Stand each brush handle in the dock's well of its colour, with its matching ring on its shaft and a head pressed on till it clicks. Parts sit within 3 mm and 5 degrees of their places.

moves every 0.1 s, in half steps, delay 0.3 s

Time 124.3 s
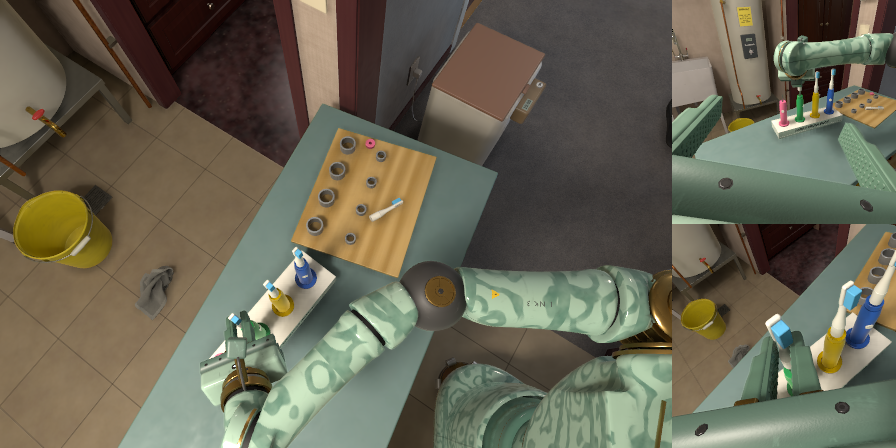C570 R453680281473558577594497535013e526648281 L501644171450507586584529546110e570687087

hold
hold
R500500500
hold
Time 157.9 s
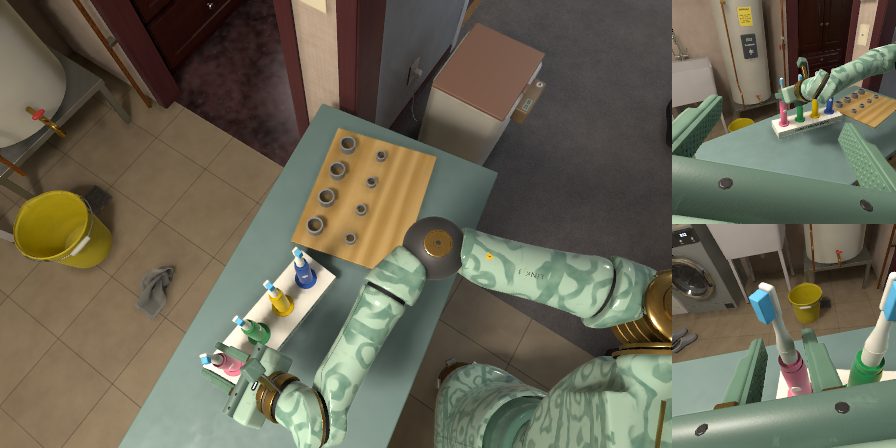C570 R441690266419542541545500589034e530655299 L501644171450507586584529546110e570687087

R502500500500500502466
hold
R500498500
R500498500
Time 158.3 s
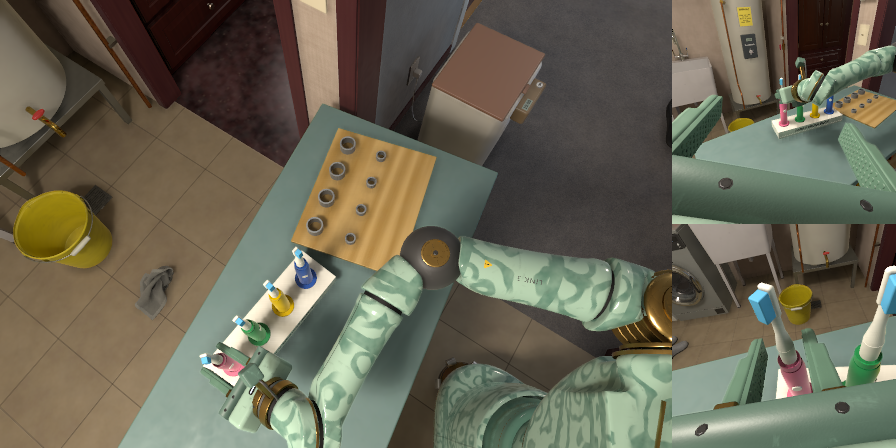C570 R442690266421542545550500587034e529656297 L501644171450507586584529546110e570687087

R500498500500498500500
R500498500500492500500
R500498500500484500500
R502498500500478500500
R502498500500474500500
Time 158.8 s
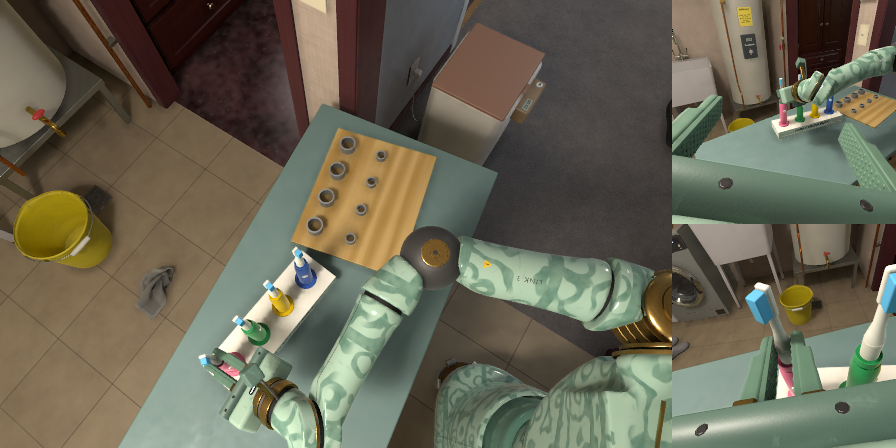C570 R442690266421542545550500587014e529656297 L501644171450507586584529546110e570687087

R500498500500470500500
R500498500502468500500
R502498498502466500500
R502498498500468498500
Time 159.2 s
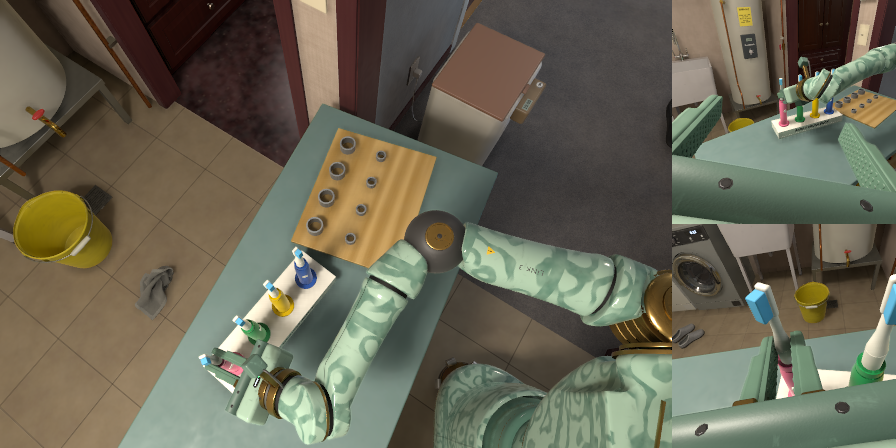C570 R441690266415542533537501593014e531655304 L501644171450507586584529546110e570687087

R502498500500468498500
R500498500500472500500
R502500500500476500500
R500500500502480500519
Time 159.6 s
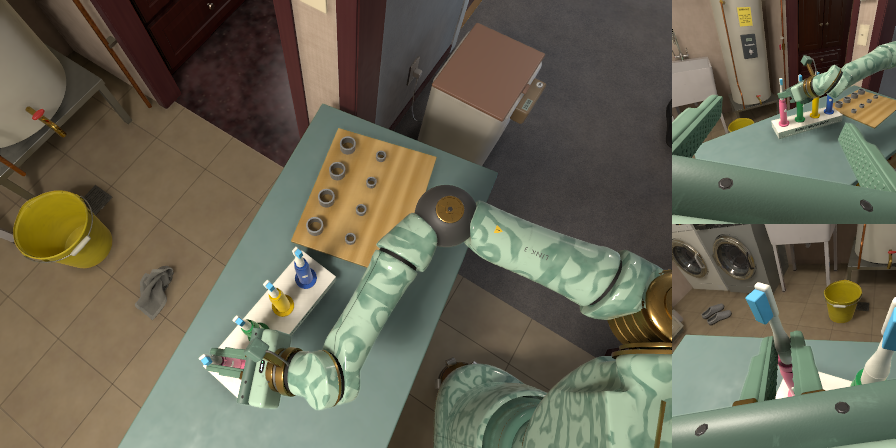C570 R441690265410542513514501599014e536653313 L501644171450507586584529546110e570687087

R502500500502488500500
R502500500500496500500
hold
R500498500
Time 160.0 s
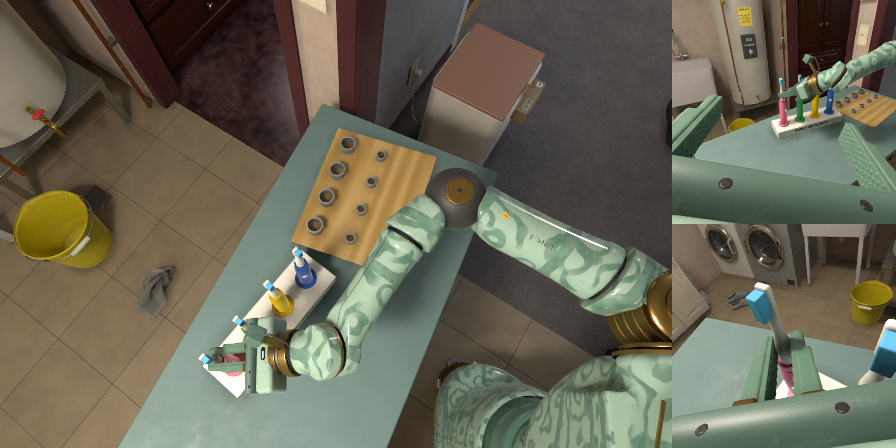C570 R441690265409542496496500600020e540652319 L501644171450507586584529546110e570687087

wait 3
R502498500500502500500
R502498500500506500500
R500498500500508500500
R500500500500508500500
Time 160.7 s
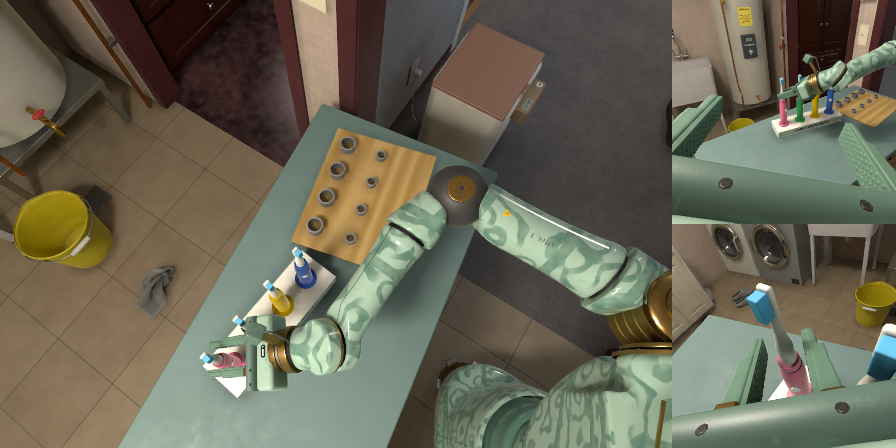C570 R441690265409542494494500600033e540652320 L501644171450507586584529546110e570687087

hold
hold
hold
R502498500500500500467
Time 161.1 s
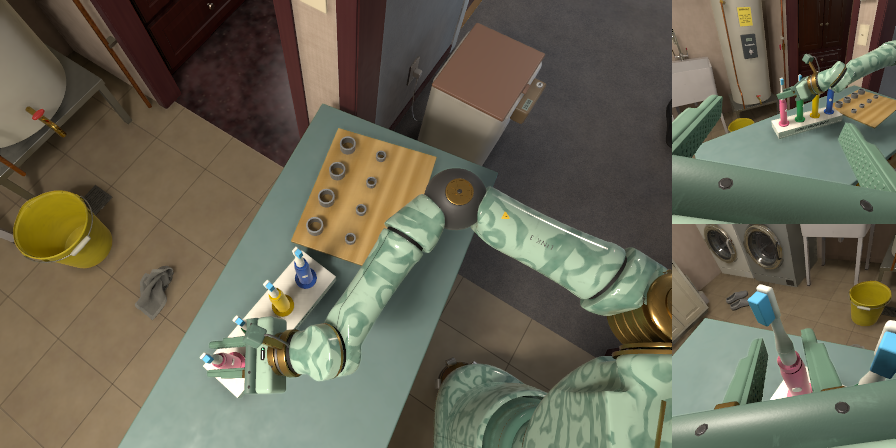C570 R441690265409542499499500600033e539652318 L501644171450507586584529546110e570687087

hold
hold
R500498500
R500498500500498500500
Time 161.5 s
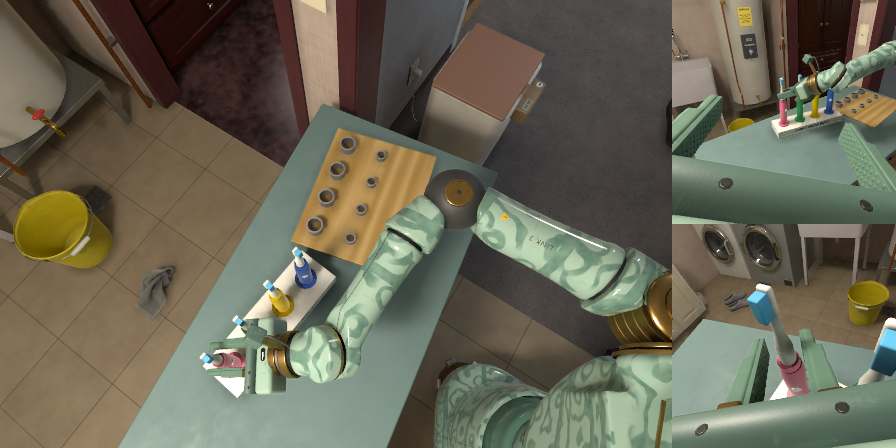C570 R441690265409542499499500600015e539652318 L501644171450507586584529546110e570687087

R500498500500496500500
R500498500500494500500
R502498500500492500500
R502498500500494500519
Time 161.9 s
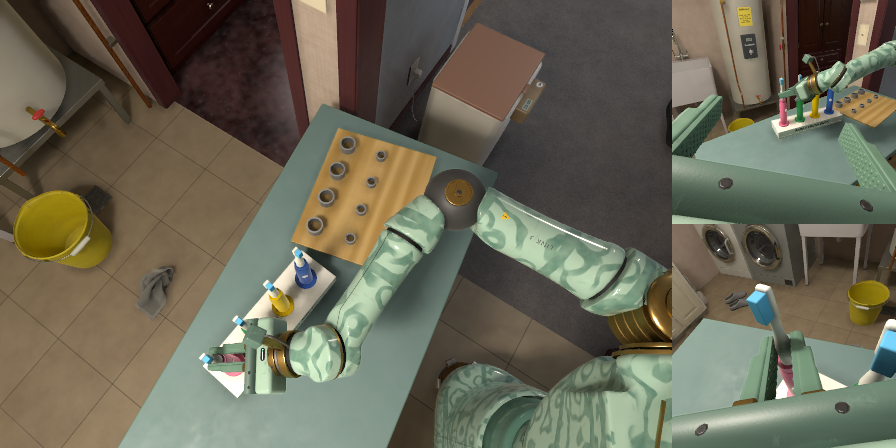C570 R441690265409542498498500600014e539652318 L501644171450507586584529546110e570687087

R502498498500496500500
hold
hold
hold
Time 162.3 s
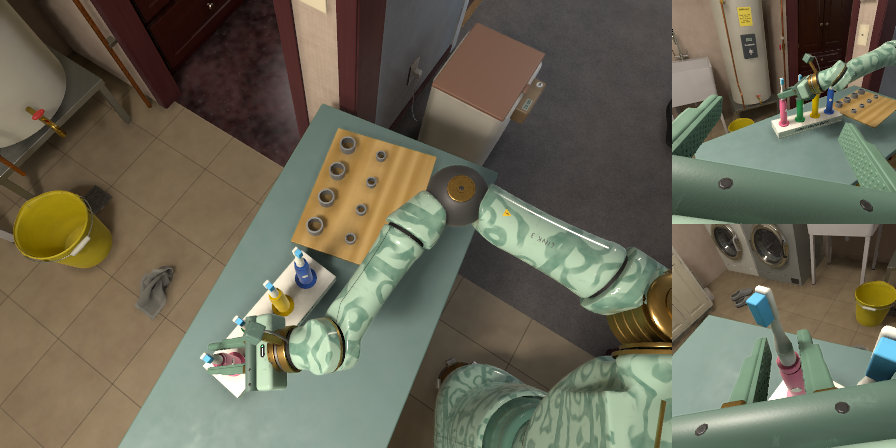C570 R441689265409542494494500600033e540652320 L501644171450507586584529546110e570687087

hold
R512496502e502490502
R524488504
R539478511
R553470520500500500540
R571466521500500500540
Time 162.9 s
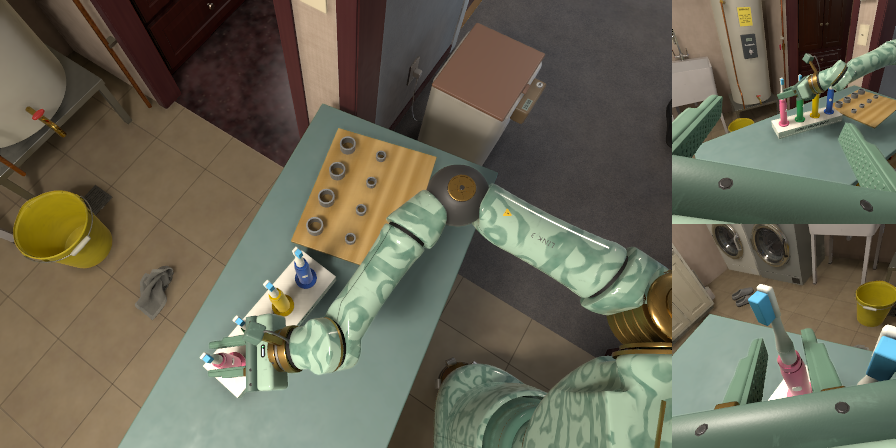C570 R442689265409542494494500600033e540651320 L501644171450507586584529546110e570687087

R584464518500500500540
R588454508500500500537
R588446506
R576444494
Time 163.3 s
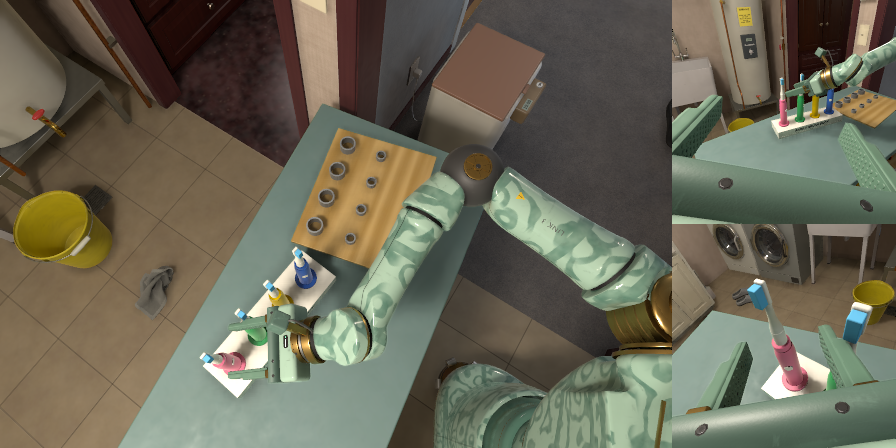C570 R453684268410542494493501600073e546648328 L501644171450507586584528546110e570687087

R557452488
R540464491
R527478497
R514490499
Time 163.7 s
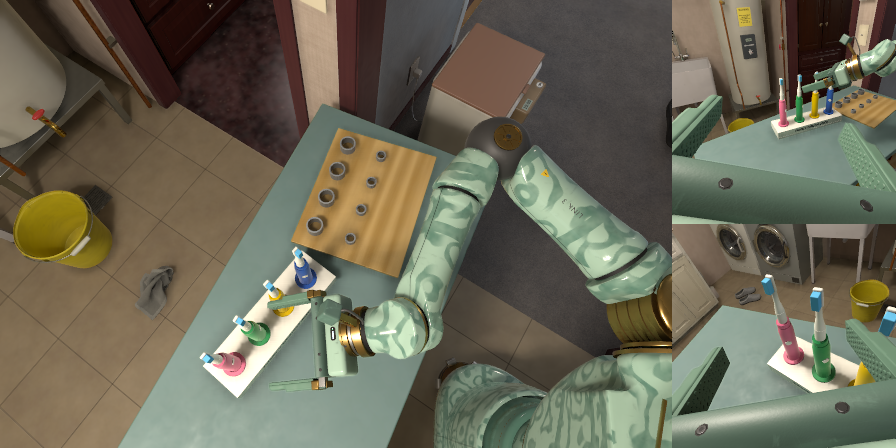C570 R470674269409542493493501600110e555643335 L501643171450507586584529546110e570687087

hold
hold
hold
R489506504500502500500
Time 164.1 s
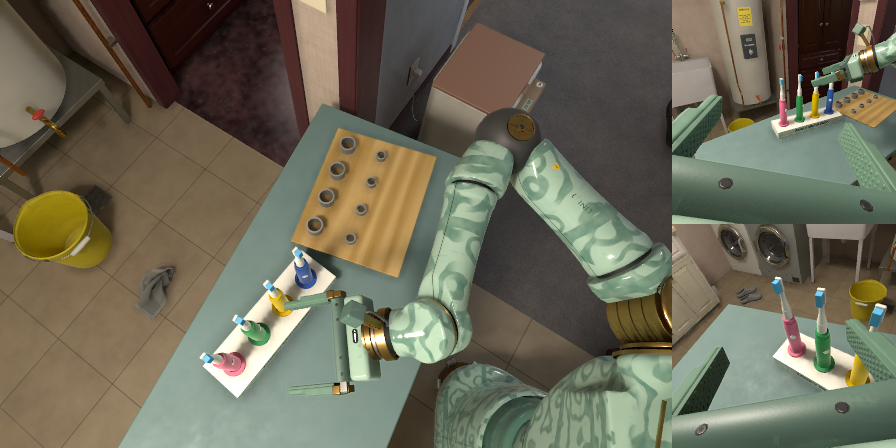C570 R476669268410542494493501600110e557640336 L501644171450507586584529546110e570687087

R478516508500506498500
R470524511499516494500
R471528515498528489460
R473526515498534487460e459486458
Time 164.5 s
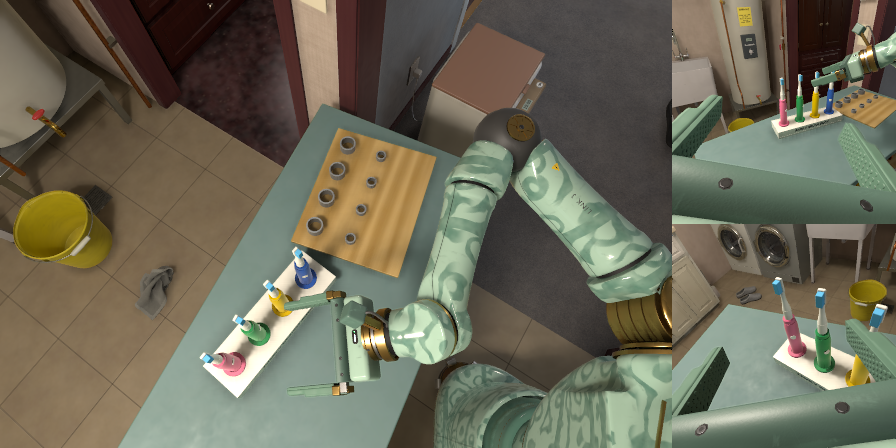C570 R475669268410542494494501600110e556640335 L501644171450507586584529546110e570687087

R477524516498536487460
R479520516498536487464
R479524516499536486500
R477526516498534487500
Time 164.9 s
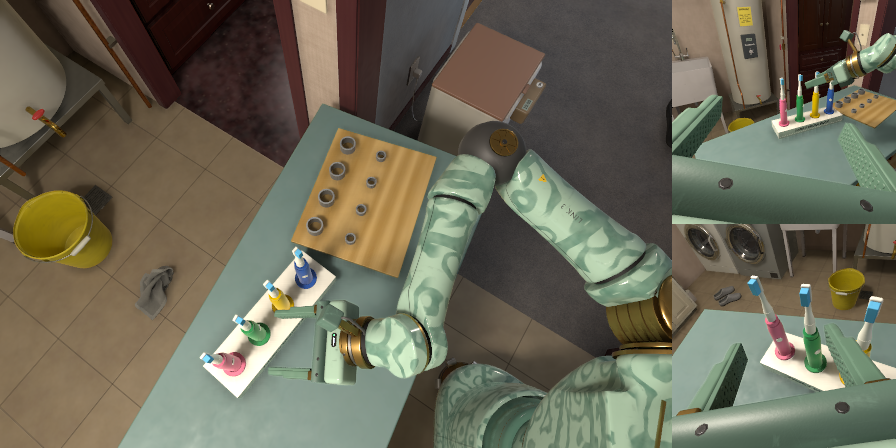C570 R469675271413548509511502599070e550640329 L501644171450507586584529546110e570687087

R473528515498530489500
R475524516499518494500
R477518512
R488510508500502500500
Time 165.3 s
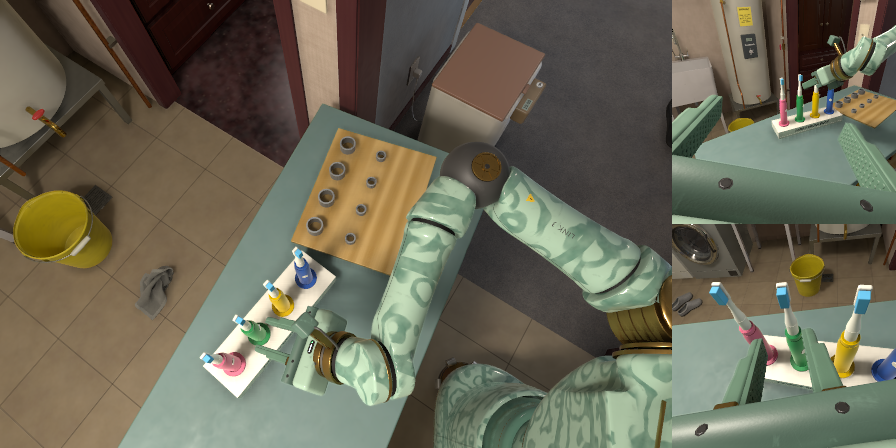C570 R464680274423556529536501593034e542638320 L501644171450507586584529546110e570687087

R498504502500500500500
hold
hold
R493504505
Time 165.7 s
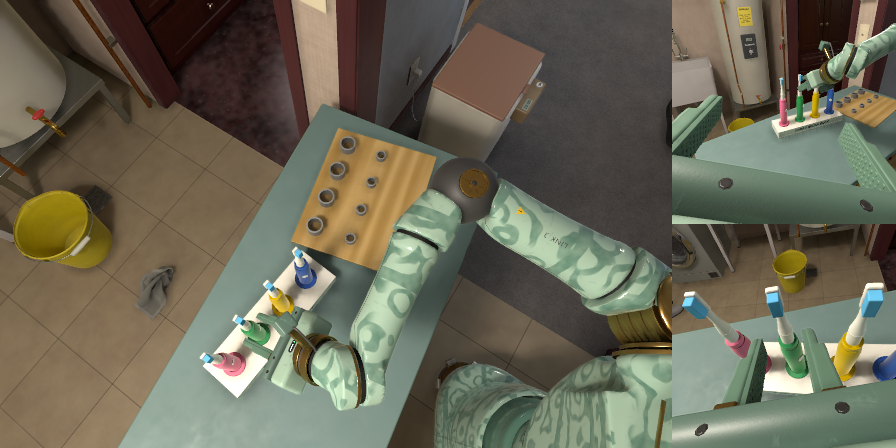C570 R460684277427559535544500590034e539640316 L501644171450507586584529546110e570687087

R486510508
R480516511
R475518512
R478518510
